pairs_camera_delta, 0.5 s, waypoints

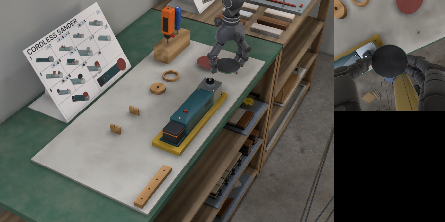R 223 -174 1804, 0 77 64, 87 -32 38, 88, tips 0 -57 177, 15 54 178, -15 54 178. Base. Camera 1158, 0 -77 -63

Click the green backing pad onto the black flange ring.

position x=-37 y=+55 z=-64 rotation rx=+0.1 ry=+0.0 rz=+0.0 grip=-15 thumb thumb_x=+0 thumb_y=+15 thumb_z=-1 index index_x=+0 index_y=-12 index_z=-1 middle middle_x=+0 middle_y=-12 middle_z=-1 | base forward=+0 left=+0 turn_left=+0.0
